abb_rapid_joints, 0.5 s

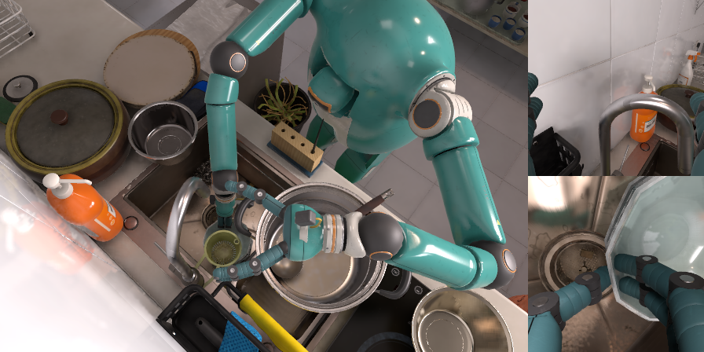R joints 104 8 -127 60 116 -34 10, 508 64 83, 11 13 -98, 56 81 17, 0, tips 0 -9 144, 12 6 145, -12 9 146. L joints 47 78 -1 112 -96 35 -84, 576 260 651, 82 -57 -7, -57 -82 -3, 126, tips 0 75 145, 12 -74 147, -12 -74 147. Torso joints 459. Base. Camera 639 430 1228, -25 -35 -91, -85 52 4
T_ROB_R: MoveAbsJ [103.9,8.0,-126.6,60.3,115.6,-34.0,10.0], vmax, fine, tool0;
T_ROB_R: g_MoveTo 0.0;
T_ROB_R: Set_thumb [0.0,-9.4,144.5];
T_ROB_R: Set_index [11.5,5.8,145.1];
T_ROB_R: Set_middle [-11.5,9.3,146.0];
T_ROB_L: MoveAbsJ [46.6,78.4,-0.9,112.2,-95.8,34.7,-83.9], vmax, fine, tool0;
T_ROB_L: g_MoveTo 126.1;
T_ROB_L: Set_thumb [0.0,75.1,145.4];
T_ROB_L: Set_index [11.5,-74.1,146.5];
T_ROB_L: Set_middle [-11.5,-74.1,146.5];
Set_torso [458.5];
Set_base [0.0,0.0,0.0];

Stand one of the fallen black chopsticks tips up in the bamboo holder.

T_ROB_R: MoveAbsJ [102.8,7.1,-125.4,57.4,115.1,-36.5,12.1], vmax, fine, tool0;
T_ROB_R: Set_thumb [0.0,12.1,131.8];
T_ROB_R: Set_index [11.5,-6.7,139.6];
T_ROB_R: Set_middle [-11.5,-12.7,134.0];
T_ROB_L: MoveAbsJ [46.7,78.4,-1.0,112.1,-95.8,34.8,-84.0], vmax, fine, tool0;
Set_base [-0.2,-0.1,0.0];
